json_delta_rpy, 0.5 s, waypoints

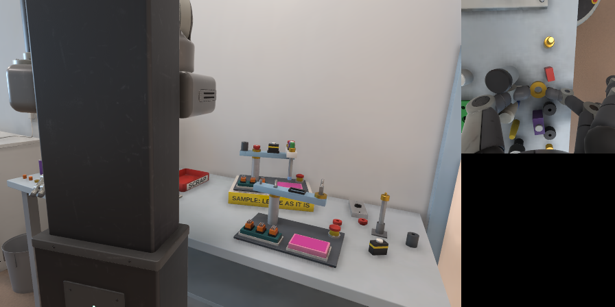R 358 504 5, -8 -15 -98, -95 32 3, 26, tips 0 -26 158, 30 124 157, 0 23 160, -30 121 160. Base. Camera -499 -290 385, 95 22 -21, 23 -97 4

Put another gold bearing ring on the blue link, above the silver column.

{"arm": {"position": {"x": -0.2, "y": 0.2, "z": -0.8}, "rotation": {"roll": 0.1, "pitch": 0.0, "yaw": 0.1}, "grip": 0.07, "thumb": {"thumb_x": 0.0, "thumb_y": 1.5, "thumb_z": -1.4}, "index": {"index_x": 0.0, "index_y": -6.1, "index_z": 5.7}, "middle": {"middle_x": 0.0, "middle_y": -5.6, "middle_z": -1.4}, "ring": {"ring_x": 0.0, "ring_y": -2.3, "ring_z": 2.2}}, "base": {"forward": 0.2, "left": 0.0, "turn_left": 0.0}}
